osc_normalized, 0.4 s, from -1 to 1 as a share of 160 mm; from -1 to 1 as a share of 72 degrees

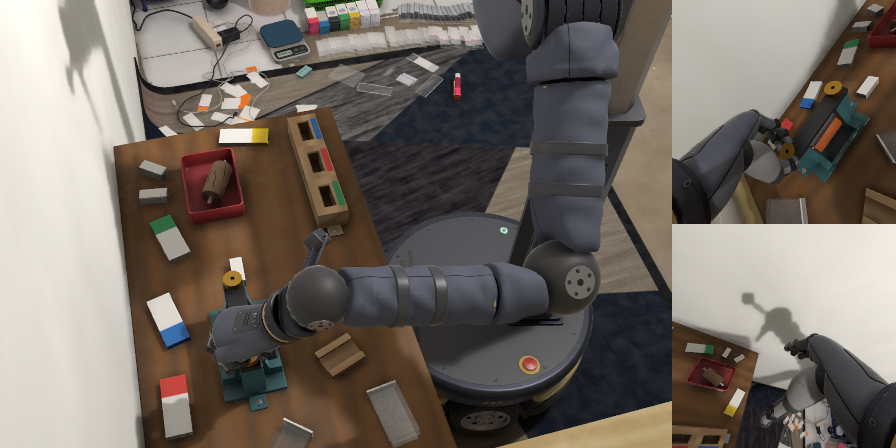R 542 6 403, 0 0 -100, 100 0 0, 96, tips 15 -12 123, 21 106 124, 4 106 125, -13 107 122, -28 104 102. L 481 494 107, 0 0 -100, -99 17 0, 18, tips 21 -30 123, 25 -65 125, 6 -62 124, -10 -43 56, -22 -42 51. Camera 360 993 1029, 0 -62 -79, -100 1 -1

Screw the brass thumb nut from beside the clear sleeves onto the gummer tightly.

[0.000, 0.001, 0.000, 0.000, 0.000, 0.000, -1.00, 0.000, 0.000, 0.000, 0.000, 0.000, 0.000, 0.000, 0.000, 0.000, 0.000, 0.000, 0.000, 0.000, 0.000, 0.000, -0.001, 0.001, 0.000, 0.000, 0.000, 0.000, 0.53, 0.085, 0.198, 0.083, 0.015, -0.125, 0.041, -0.007, -0.070, 0.022, 0.000, 0.000, 0.000, 0.000, 0.000, 0.000]
